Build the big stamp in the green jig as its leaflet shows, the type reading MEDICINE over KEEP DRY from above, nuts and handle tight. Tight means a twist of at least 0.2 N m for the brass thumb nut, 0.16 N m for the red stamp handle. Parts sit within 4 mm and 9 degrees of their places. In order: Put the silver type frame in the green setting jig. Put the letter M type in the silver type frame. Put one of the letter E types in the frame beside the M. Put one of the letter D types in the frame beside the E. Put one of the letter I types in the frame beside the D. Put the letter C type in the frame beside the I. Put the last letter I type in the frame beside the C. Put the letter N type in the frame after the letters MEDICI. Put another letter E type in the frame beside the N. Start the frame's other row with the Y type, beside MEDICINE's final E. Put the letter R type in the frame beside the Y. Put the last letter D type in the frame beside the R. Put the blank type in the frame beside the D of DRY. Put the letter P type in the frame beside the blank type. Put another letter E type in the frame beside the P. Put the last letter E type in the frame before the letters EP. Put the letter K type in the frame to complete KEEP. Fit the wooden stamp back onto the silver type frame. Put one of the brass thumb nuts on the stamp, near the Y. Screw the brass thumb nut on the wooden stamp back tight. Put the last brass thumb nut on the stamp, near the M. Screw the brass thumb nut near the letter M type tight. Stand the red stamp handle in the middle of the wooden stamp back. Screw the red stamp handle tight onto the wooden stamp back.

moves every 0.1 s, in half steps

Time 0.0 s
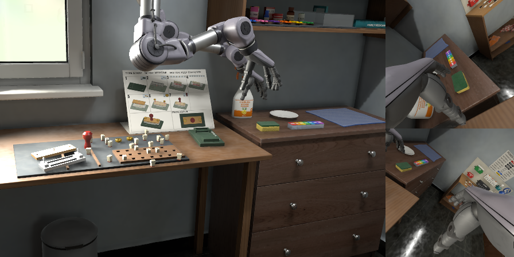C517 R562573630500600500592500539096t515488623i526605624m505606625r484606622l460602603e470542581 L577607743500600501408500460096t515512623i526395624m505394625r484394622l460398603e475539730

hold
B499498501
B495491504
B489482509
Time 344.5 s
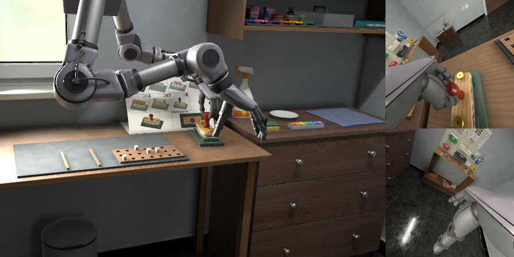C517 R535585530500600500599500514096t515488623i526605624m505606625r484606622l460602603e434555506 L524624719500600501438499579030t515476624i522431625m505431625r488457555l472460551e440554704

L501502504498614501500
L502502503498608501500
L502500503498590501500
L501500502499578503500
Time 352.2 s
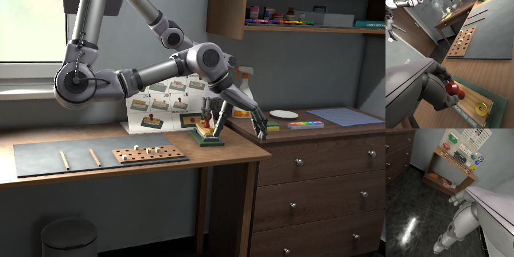C517 R535585530500600500599500514096t515488623i526605624m505606625r484606622l460602603e434555507 L525624719501600500530500595030t516476624i523430625m505431625r488457556l472460551e481538698

hold
hold
L502500499t500480494i499511497
L502500499500496500500t500490498i500505499m500505499
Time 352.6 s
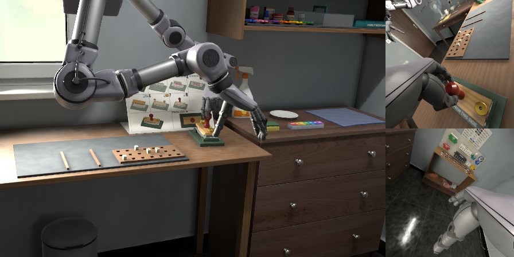C517 R535585530500600500599500514096t515488623i526605624m505606625r484606622l460602603e434555506 L524624719500600500531500595031t515476624i522431625m505430625r488457556l472460551e482537697

L500500500500490500500t501500500i500499500m500500501
L500500500500474500500t501500500m500499500
L501502502500454500500t501500500i500499500
L498502501500424500500t500500499m500499499
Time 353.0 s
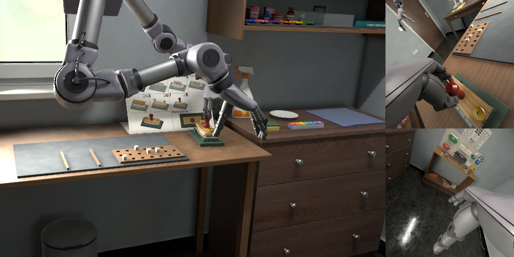C517 R535585530500600500599500514096t515488623i526605624m505606625r484606622l460602603e434555506 L525624719500600500512500599034t515478624i523428625m505429626r488457556l472460551e474543699

L498500501500398500500t500501500i500499500m500499500
L494500499499388498500t500502500i500499500m500498500
L499500498499388498500
L499500498499384498500
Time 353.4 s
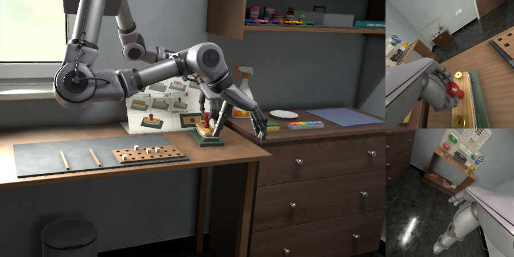C517 R535585530500600500599500514096t515488623i526605624m505606625r484606622l460602603e435555506 L524624719498600501429498570038t515479624i523427625m505427625r488457556l472460551e444553704

L499500498501386497500r500500501l500500501
L501500497499388496500r500501504l500501503
L502500499499390496500r500502505l500502504
L503500501501390497500
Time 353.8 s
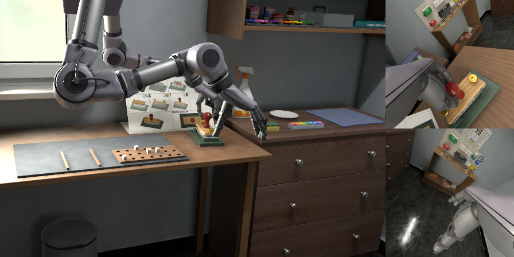C517 R535585530500600500599500514096t515488623i526605624m505606625r484606622l460602603e434555506 L524624719499600498400499493038t515479624i523426625m505426625r488459560l473461554e426559695

L502500499503392498500r500501504l500501504
L502502499504390499500r500501504l500501504
L502502499503386501500r500500504
L504500499503386501500
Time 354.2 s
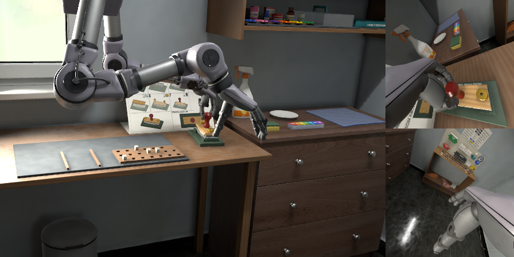C517 R535585530500600500599500514096t515488623i526605624m505606625r484606622l460602603e434555506 L524624719500600498438499421038t515479624i523426625m505426625r489460565l473463558e430565677

L503500501504384502500l500500501
L503500501504386502500r500500501
L503500501504386502500
L503500501501386502500
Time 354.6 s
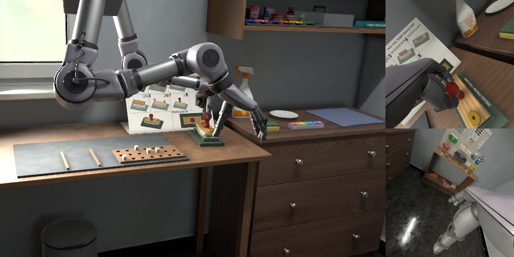C517 R535585530500600500599500514096t515488623i526605624m505606625r484606622l460602603e434555507 L525624719501600499519499402038t515479624i523426625m505426625r489460566l473462559e450564668

L501498502501386502500
L501498502501384504500
L501498502501386504500
L501496502499384503500
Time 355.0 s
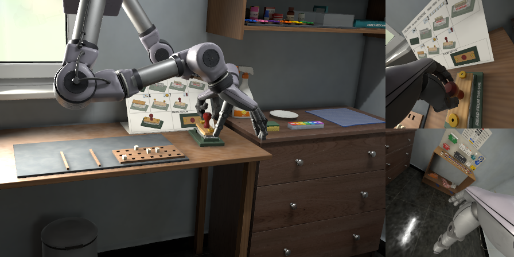C517 R535585530500600500599500514096t515488623i526605624m505606625r484606622l460602603e434555506 L525624719502600500587499451038t515479624i523426625m505426625r489460566l473462559e474554672

L498496501499388503500
L497496502499426503500
L497496499499468503500
hold
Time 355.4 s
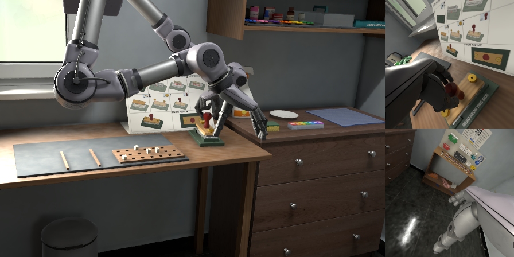C517 R535585530500600500599500514096t515488623i526605624m505606625r484606622l460602603e434555506 L525624719500600501600500494038t515479624i523426625m505426625r489460566l473462559e488541679

L499498498498498501500
hold
hold
Li500501500m500501500
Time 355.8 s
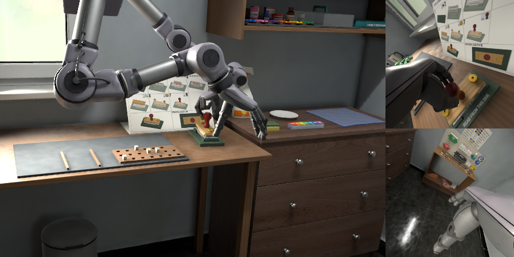C517 R535585530500600500599500514096t515488623i526605624m505606625r484606622l460602603e434555506 L525624719500600500600500494038t515479624i523426625m505426625r489460566l473462559e488540679

L500502500500504500500t500497501i500505500m500505500
L501502502500508500500t500496501m500505500
L500500500500516500500t500496500i499506500m500505500
L500500500500528500500i500502499m500502499
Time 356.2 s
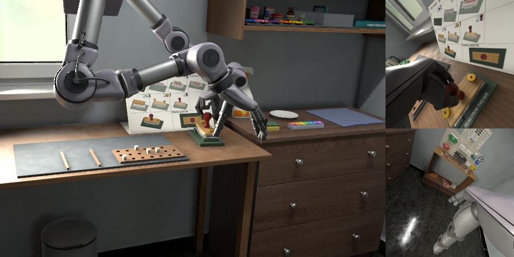C517 R535585530500600500599500514096t515488623i526605624m505606625r484606622l460602603e434555506 L525624720500600500599500485033t515478625i523430626m505430626r489460566l473462559e487542679

L500502500500558500500t501488497i500506498m500506497r500500498l500500499
L502502499500594500500t501479494i499510497m500509496r500500497l500500497
L499502498500612500500t502477493i499511497m500511496
L500500500502616499500r500500497l500500498
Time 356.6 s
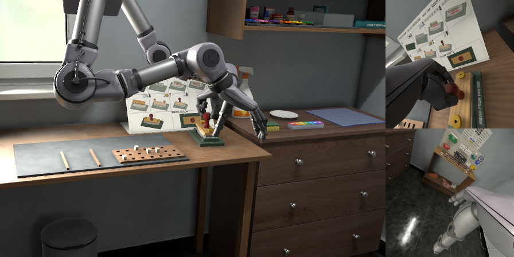C517 R535585530500600500599500514096t515488623i526605624m505606625r484606622l460602603e434555506 L525624719500600499566499425031t515476624i523430625m505430625r489460563l473462557e471555671

L500500500502618499500i499512497m500512496r500500497l500500498
L500500500502618499500l500500498
L498500501502614499500t501478494r500500497l500500498
L498500501501614497500
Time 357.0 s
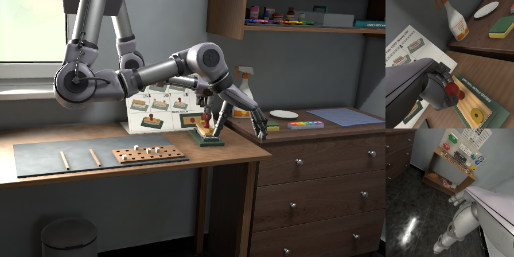C517 R535585530500600500599500514096t515488623i526605624m505606625r484606622l460602603e435555506 L525624719499600500495500400030t515476624i522431625m505431625r489460560l473462554e447565668

L498500501499616498500r500499497l500499498
L498500501499616498500
L498500501499614498500
L497500502499612498500r500499499l500499498
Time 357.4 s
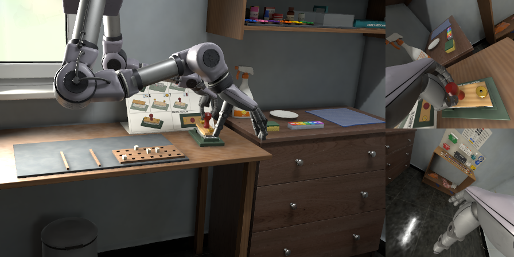C517 R535585530500600500599500514096t515488623i526605624m505606625r484606622l460602603e435555506 L525624719499600500414499449030t515476624i522431625m505431625r488459557l473461552e429565678

L498500504499608498500
L498500504499606498500
L498500504497608499500
L498500504497606499500
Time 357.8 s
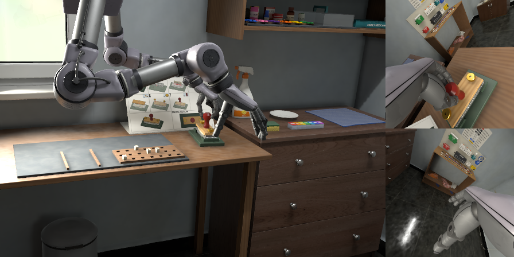C517 R535585530500600500599500514096t515488623i526605624m505606625r484606622l460602603e434555506 L524624719499600501404499526030t515476624i522431625m505431625r488458556l472461551e427558696

L501500504497606499500
L501500504498610501500
L501500504498614501500
L502500506497616502500
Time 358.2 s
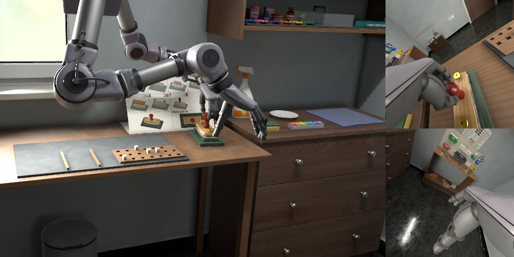C517 R535585530500600500599500514096t515488623i526605624m505606625r484606622l460602603e434555506 L524624719501600501455499589030t515476624i523431625m505430625r488458556l472461551e446552704

L501500504497606502500
L502500503498584501500
L501500502499566503500
L501500502501560502500
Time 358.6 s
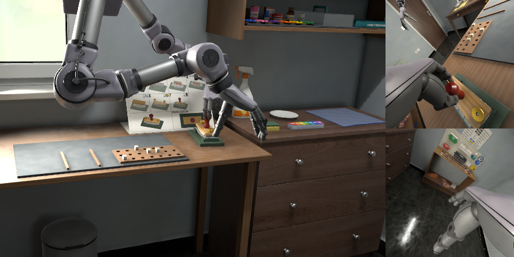C517 R535585530500600500599500514096t515488623i526605624m505606625r484606622l460602603e434555507 L524624720501600500509500600030t516476624i523430625m505430625r488458556l472461551e472544700

L501498502501550502500
L500498500501526502500
hold
hold
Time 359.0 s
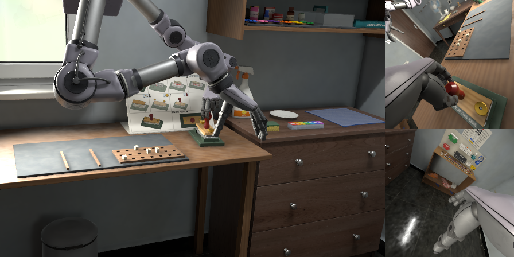C517 R535585530500600500599500514096t515488623i526605624m505606625r484606622l460602603e434555506 L524624720501600500531500595030t515476624i523431625m505430625r488458556l472461551e483537697

hold
L502498499500496500500t500487497i500507499m500507498l500499500
L502500499500490500500t500498500i500501500m500501500l500499500
L502500499500474500500t500501500i500499500m500499500l500501500
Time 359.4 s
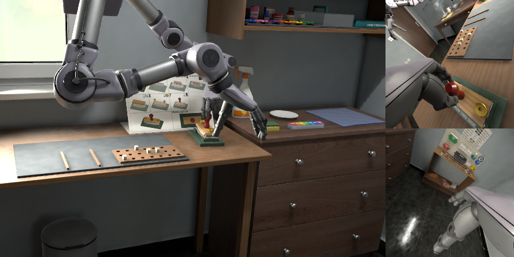C517 R535585530500600500599500514096t515488623i526605624m505606625r484606622l460602603e434555506 L524624719500600500528500596032t515477624i523430625m505430625r488458556l472460551e481538698

L503500501500454500500l500501500
L498502501500428500500i500499500m500499500
L498502501500406500500t500501500m500499500
L497500499499394498500t500502500i500499500m500498500
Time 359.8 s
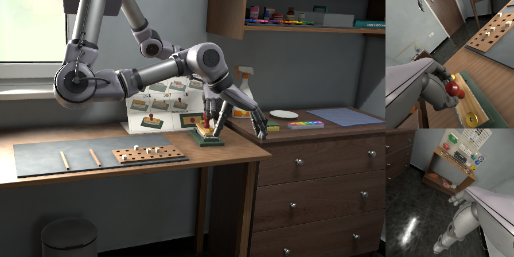C517 R535585530500600500599500514096t515488623i526605624m505606625r484606622l460602603e435555506 L525624720499600501468498595036t515478624i523427625m505428625r488458556l472461551e461549702

L499500498499386498500
L499500498499384498500
L499502498499386496500r500500501l500500501
L499502498499388496500r500501505l500501504
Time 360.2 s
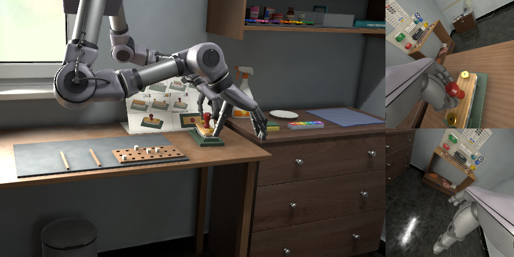C517 R535585530500600500599500514096t515488623i526605624m505606625r484606622l460602603e434555506 L524624719498600500408499538038t515480624i523427625m505427625r488458557l473461551e434555702

L501500497501390497500r500502506l500501506
L503500501501394497500r500502506
L503500501503394498500r500501504l500500504
L502502499504390499500r500500503
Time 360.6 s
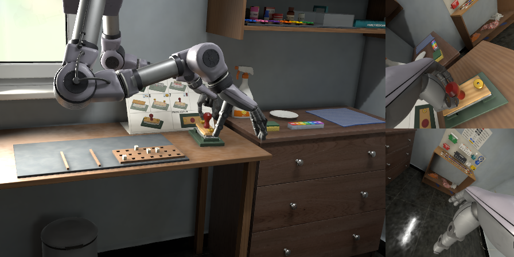C517 R535585530500600500599500514096t515488623i526605624m505606625r484606622l460602603e434555506 L524624719499600499409499459038t515480624i523427625m505427625r489460564l473462558e426562686

L502502496503388501500r500500502
L502500499503386501500l500500501
L504500502503384501500r500500501
L503502501504384502500
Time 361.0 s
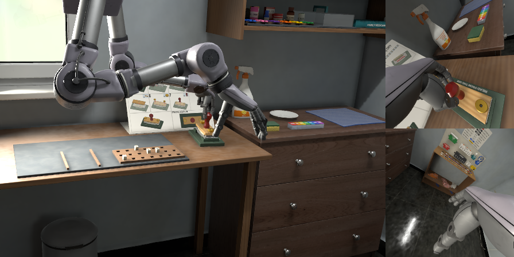C517 R535585530500600500599500514096t515488623i526605624m505606625r484606622l460602603e434555506 L525624719501600498472498404038t515480624i523427625m505427625r489460566l473462559e438566671

L503500501504384502500
L503498501504402502500
L503498501502448503500
hold
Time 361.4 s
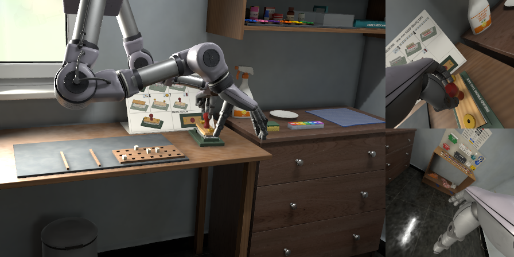C517 R536585530500600500599500514096t515488623i526605624m505606625r484606622l460602603e434555506 L525624719501600500527500404038t515480624i523427625m505427625r489460566l473462559e455563668

hold
L499500498501500502500
hold
L500500500
Lt500497500i500503500m500503500
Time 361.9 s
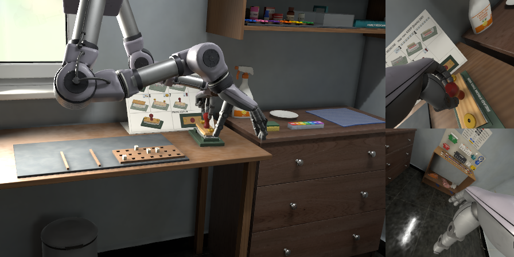C517 R535585530500600500599500514096t515488623i526605624m505606625r484606622l460602603e434555506 L525624719500600500527500404038t515480624i523427625m505427625r489460566l473462559e456562667

L500500500500504500500t500495500i500505500m500505500
L500500500500510500500t500495500i500505500m500505500
L498502501500520500500t500498500i500502500m500502500
L500502500500542500500t501486496i499507498m500506497r500500498l500500499
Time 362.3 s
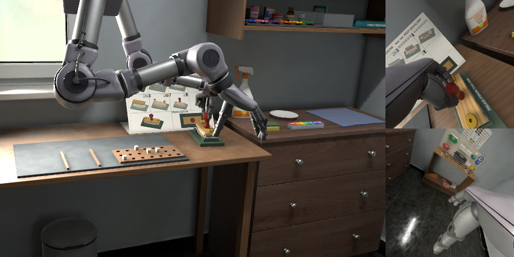C517 R535585530500600500599500514096t515488623i526605624m505606625r484606622l460602603e434555506 L525624719500600500522500402033t515478625i523430626m505429626r489460566l473462559e453563667

L500502500499578498500t502474492i499512497m500511496r500500497l500500497
L497500499499592498500t503469489i499515495m500514494r500500497
L497498499500574500500i499514496r500500497l500500498
L498498501500552500500t502470490i499516496m500515495r500500497l500500498
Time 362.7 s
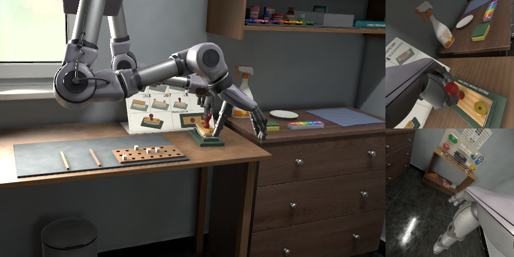C517 R535585530500600500599500514096t515488623i526605624m505606625r484606622l460602603e434555506 L525624719499600500463500407030t516475624i523430625m505430625r489460562l473462556e439566670

L501498502499544498500r500500497l500500498
L501498502499542498500r500500497l500500498
L501500502500542500500
L500500500500488500500t499470489r500499497l500499498
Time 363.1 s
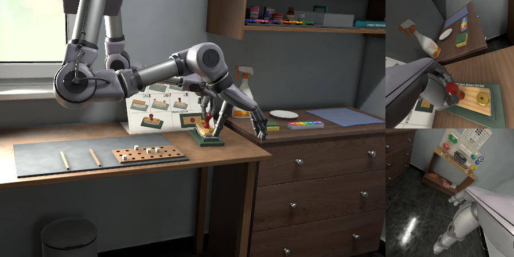C517 R535585530500600500599500514096t515488623i526605624m505606625r484606622l460602603e434555506 L525624719499600500435500424030t518476624i522431625m505431625r489460559l473462554e432565674

hold
hold
Lr500499499l500499498
hold
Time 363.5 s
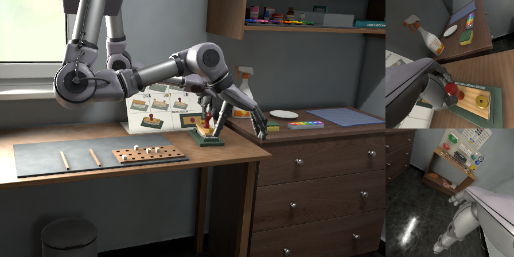C517 R535585530500600500599500514096t515488623i526605624m505606625r484606622l460602603e434555506 L525624719500600500446500416030t515476624i522431625m505430625r488459556l472461552e434566672

L501500502500506500500
L501498502500518500500
L501498502502528499500
L501498502502532499500
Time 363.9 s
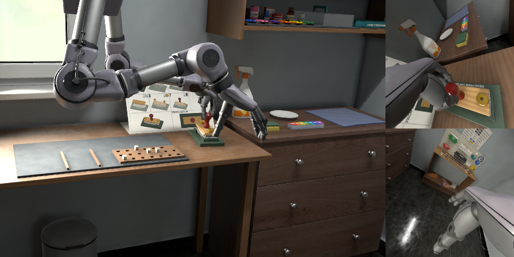C517 R535585530500600500599500514096t515488623i526605624m505606625r484606622l460602603e434555506 L525624719500600500439500421030t516476624i522431625m505431625r488458556l472460551e432566674

L500498500500530500500
Lt498470489r500499500
hold
hold
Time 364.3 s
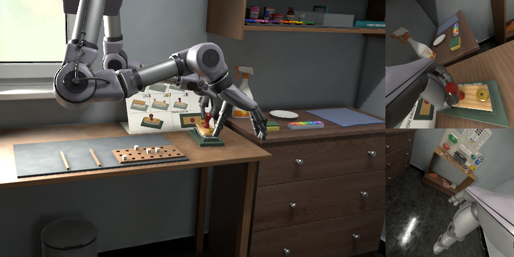C517 R535585530500600500599500514096t515488623i526605624m505606625r484606622l460602603e434555506 L525624719500600500428500431030t518475624i522431626m505431625r488457556l472460551e430565676

hold
Lt498474492i499513496m500512496
Lt498489498i500506499m500505499
Lt500501500i500499500m500499500
hold
Li500499500
Lt500500499i500499500m500499500
Lt500501500i500498500m500498500
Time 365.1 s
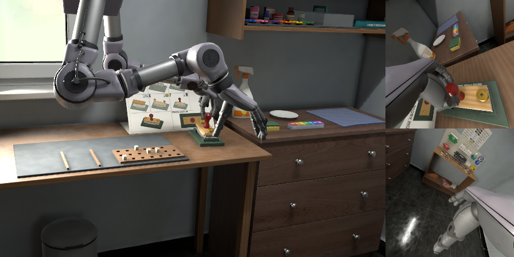C517 R535585530500600500599500514096t515488623i526605624m505606625r484606622l460602603e434555506 L525624719500600500427500431035t518479624i523429626m505429626r488457556l472460551e430565676

Lt499505500i501495500m500494500r500501502l500501502
Lt498509500i501492500m500492500r500501505l500501504
Lt498510500i501490500m500490500r500501505l501502505
Lt498510500i501490500m500490500r500501506l500501505
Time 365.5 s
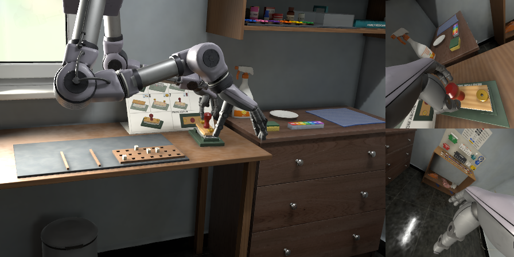C517 R535585530500600500599500514096t515488623i526605624m505606625r484606622l460602603e434555506 L525624719500600500427500431051t516487624i523421626m505420626r488458560l473462554e430565676

Lt499509500i501490500m500490500r500501505l500501504
Lr500501504l500500503
Lr500501502
Ll500500501
L500498500
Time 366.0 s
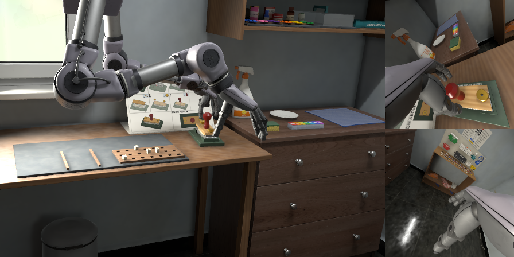C517 R535585530500600500599500514096t515488623i526605624m505606625r484606622l460602603e434555506 L525624719500600500427500431069t515495624i524411626m505411626r489460566l473462559e430565676

hold
L500498500
L500496500
L500486500
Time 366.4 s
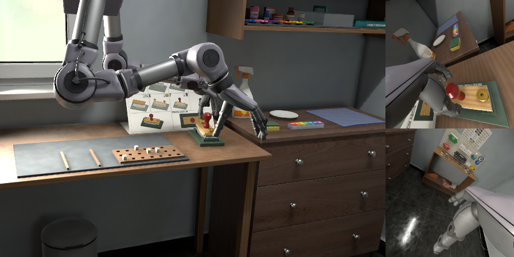C517 R535585530500600500599500514096t515488623i526605624m505606625r484606622l460602603e434555506 L525623719500600500427500431070t515496624i524411626m505411626r489460566l473462559e430565676

L500474500500502500500
L494458499500504500500
L489442498500508500500
L468436492500520500500
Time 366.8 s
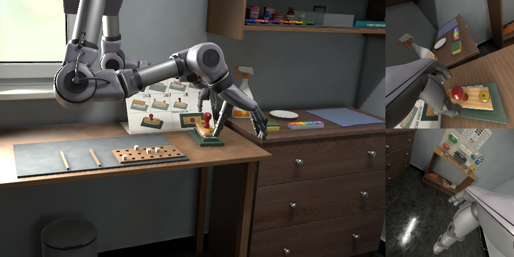C517 R535585530500600500599500514096t515488623i526605624m505606625r484606622l460602603e434555506 L524614719500600501425501434070t515496624i524411626m505411626r489460566l473462559e427565678

L447440485498532501500
L432442480498540501500
L428442478500544500500
L427444476500546500500
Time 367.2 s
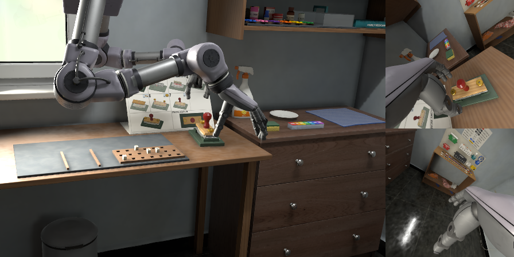C517 R535585530500600500599500514096t515488623i526605624m505606625r484606622l460602603e435555506 L510601714500600501410501457070t515496624i524411626m505411626r489460566l473462559e407558691

L428450478498544501500
L442460481498536501500
L457472485498528501500
L476486489496516501500
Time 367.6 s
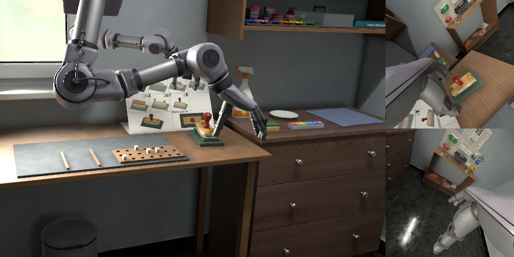C517 R535585530500600500599500514096t515488623i526605624m505606625r484606622l460602603e434555506 L498593710500600502402501481070t515496624i524411626m505411626r489460566l473462559e392538712

hold
hold
L502500499500500500500
hold
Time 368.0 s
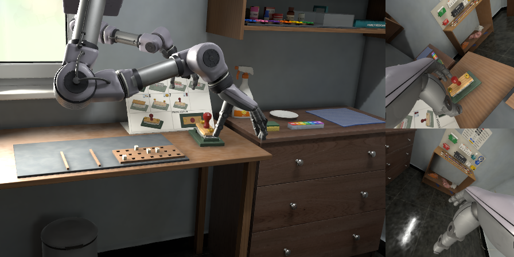C517 R535585530500600500599500514096t515488623i526605624m505606625r484606622l460602603e434555506 L496591709500600500401500486070t515496624i524411626m505411626r489460566l473462559e391534715

hold
hold
hold
hold
